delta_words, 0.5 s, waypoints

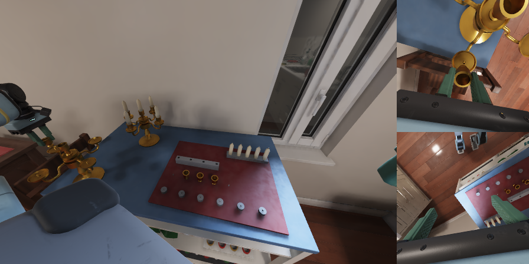R 251 110 53, 0 100 0, -86 0 50, 110. L -669 376 446, 3 100 -1, -9 -1 -100, 30. Base. Head 30 36. Camera 590, 0 59 80, 100 0 0

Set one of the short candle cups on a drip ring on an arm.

R right 0 tipaway 0 L right 11 down 5 near 1 cw 1 tipright 1 close 30 B500500500
